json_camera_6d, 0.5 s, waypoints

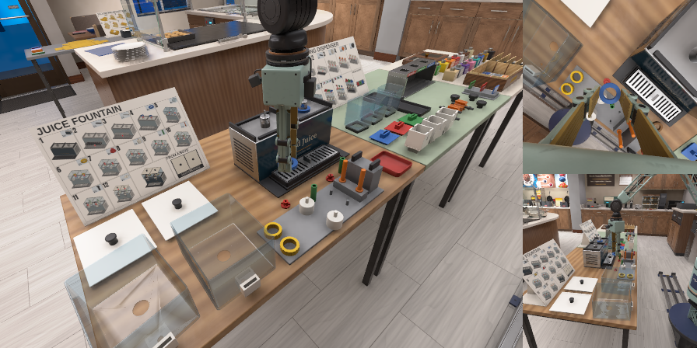R 70 -45 697, 6 80 60, 31 -58 75, 52. Base. Camera 558, -6 -79 -61
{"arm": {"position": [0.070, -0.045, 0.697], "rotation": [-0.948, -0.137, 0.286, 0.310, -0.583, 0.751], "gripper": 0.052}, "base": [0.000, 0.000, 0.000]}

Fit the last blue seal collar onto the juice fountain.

{"arm": {"position": [0.014, -0.216, 0.782], "rotation": [-0.672, -0.416, 0.613, 0.738, -0.447, 0.505], "gripper": 0.044}, "base": [0.000, 0.000, 0.000]}
